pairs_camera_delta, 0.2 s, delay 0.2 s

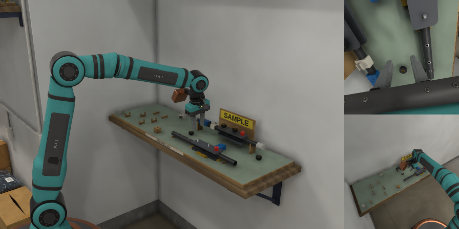R 121 50 1684, 6 87 49, -82 32 -48, 37. Camera 710, 0 -94 -33

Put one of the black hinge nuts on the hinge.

position x=-25 y=-3 z=+78 rotation rx=-9.6 ry=-10.2 rz=-1.3
